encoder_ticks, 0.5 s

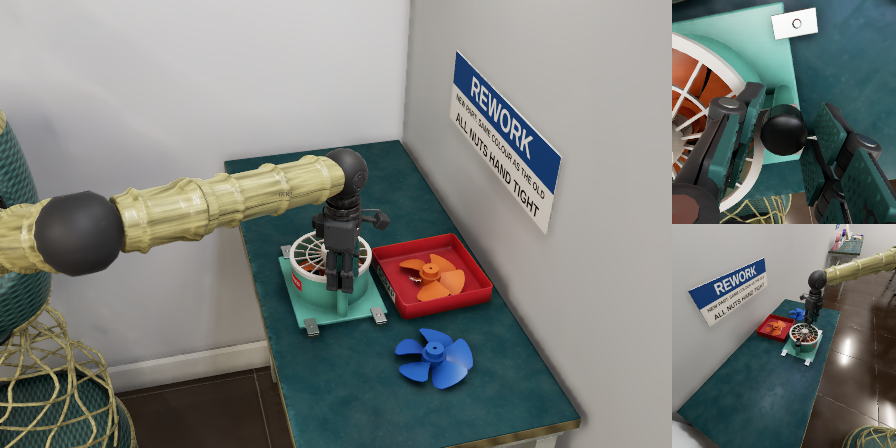R joints 144 53 31 96 -62 -77 -122, 732 -469 109, 0 0 -100, -55 -83 0, 39. Torso joints 462. Camera 318 -1510 1025, 29 76 -58, 93 -36 0
3685,2654,2396,3146,1341,1175,655,39,462

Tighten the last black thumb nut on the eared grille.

3672,2666,2417,3145,1329,1164,538,39,463
